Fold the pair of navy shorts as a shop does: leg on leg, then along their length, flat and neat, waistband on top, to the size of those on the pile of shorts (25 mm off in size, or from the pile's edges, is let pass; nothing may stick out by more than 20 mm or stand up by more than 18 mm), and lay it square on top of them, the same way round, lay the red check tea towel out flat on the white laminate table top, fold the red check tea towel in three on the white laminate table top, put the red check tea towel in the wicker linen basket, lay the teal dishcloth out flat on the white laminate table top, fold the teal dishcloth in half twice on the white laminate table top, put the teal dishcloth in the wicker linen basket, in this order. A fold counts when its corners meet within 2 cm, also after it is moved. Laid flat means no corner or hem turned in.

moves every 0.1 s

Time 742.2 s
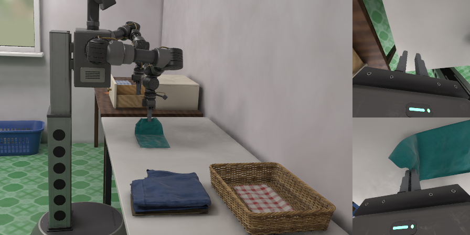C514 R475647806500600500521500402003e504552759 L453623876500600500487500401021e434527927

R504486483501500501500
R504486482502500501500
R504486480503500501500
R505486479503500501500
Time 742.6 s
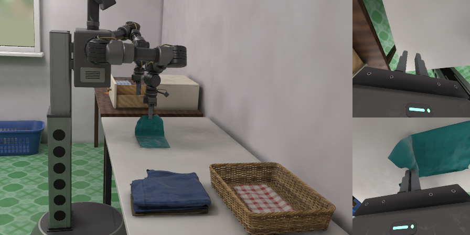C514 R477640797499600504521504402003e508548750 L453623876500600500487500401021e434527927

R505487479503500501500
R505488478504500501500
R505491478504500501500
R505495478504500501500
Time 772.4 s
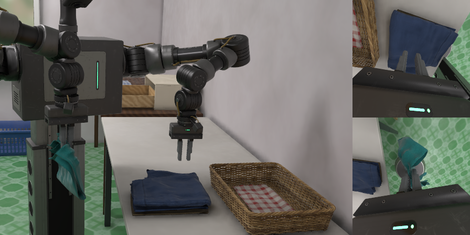C514 R433598528500600500416500446006e392508489 L519623593500600500403500477021e560527629

B500500578
B500500581
B500500583
L500500501 B500500584
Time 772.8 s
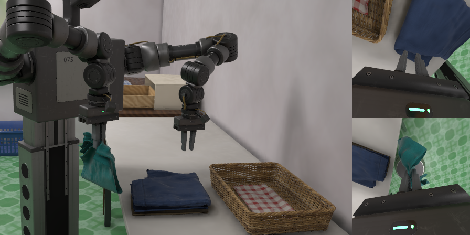C514 R455598538500600500431500427006e424508490 L523623622500600500411500455021e554527666

B500500586
B500500586
B500500585
R499500500 B500500585
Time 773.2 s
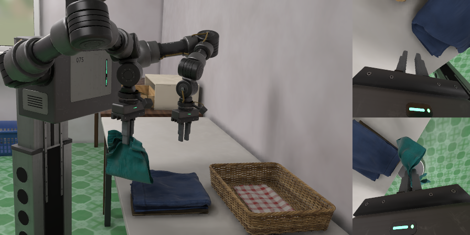C514 R474598554500600500452500412006e456508499 L518623652500600500425500434021e538527703

B500500584
B500500580
B500500579
B500500576
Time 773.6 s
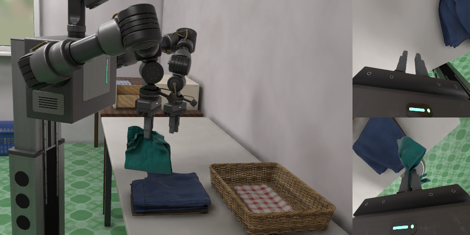C514 R488598573500600500475500403006e484508515 L507623679500600500444500417021e514527733

B500500573
B500500569
B500500563
L500499499 B500500559
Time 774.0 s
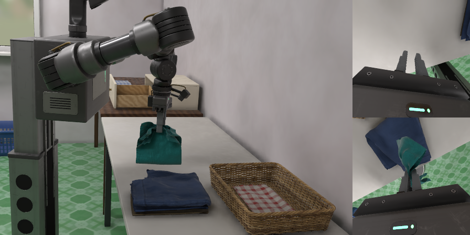C514 R496598591500600500495500400006e504508534 L493623699500600500462500408021e488527753

B500500553
B500500548
B500500542
R500500499 B500500536
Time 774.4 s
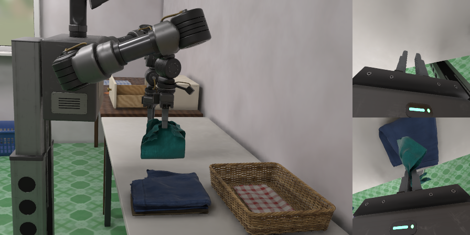C514 R500598605500600500510500401006e516508550 L481623711500600500476500403021e467527764

L501500499 B500500529
L501500499 B500500523
B500500516
R500500498 B500500509
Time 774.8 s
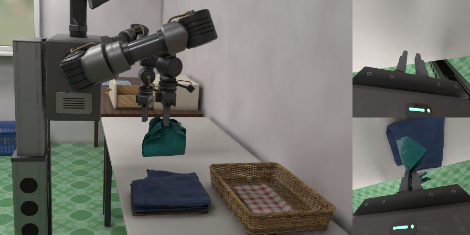C514 R501598612500600500517500402006e521508558 L474623716500600500483500401021e457527768

B503500503
B514500500
R501500500 B527500500
B533500500
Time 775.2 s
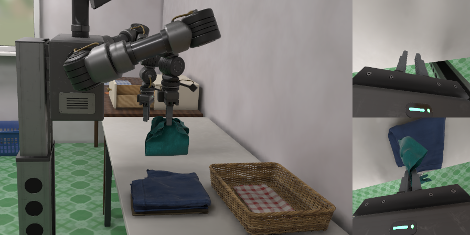C514 R505597613501600500518500402006e527508560 L478622717501600500484500401021e462527769

B528500500
B514500499
hold
hold
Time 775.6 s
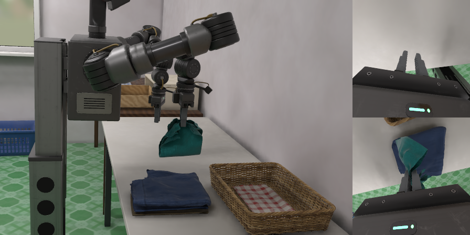C514 R516599615499600499518500402006e534508561 L489624720499600499484499401021e469527771

hold
hold
hold
L505502501
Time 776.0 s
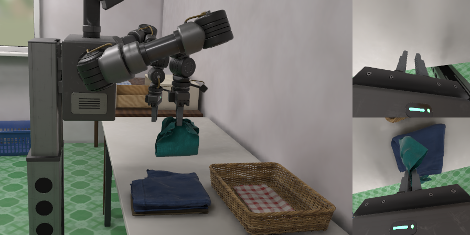C514 R513598615500600500518500402006e534508561 L486623719500600500484500401021e469527771

hold
hold
hold
hold
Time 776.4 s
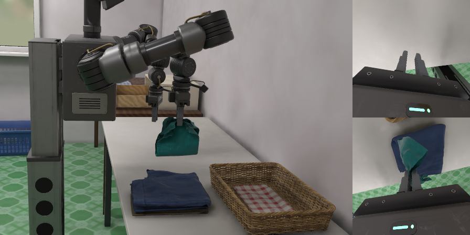C514 R513598614500600500518500402006e534508561 L486623719500600500484500401021e469527771

hold
hold
hold
hold
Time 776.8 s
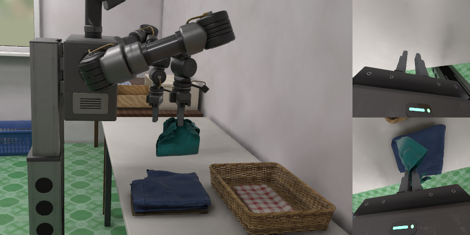C514 R513598615500600500518500402006e534508561 L487623719500600500484500401021e469527771

hold
hold
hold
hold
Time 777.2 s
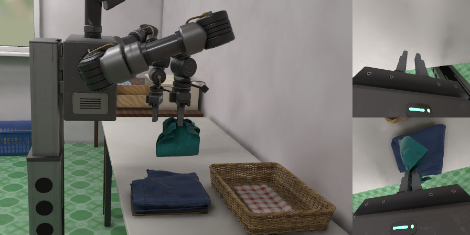C514 R513598615500600500518500402006e534508561 L487623719500600500484500401021e469527771

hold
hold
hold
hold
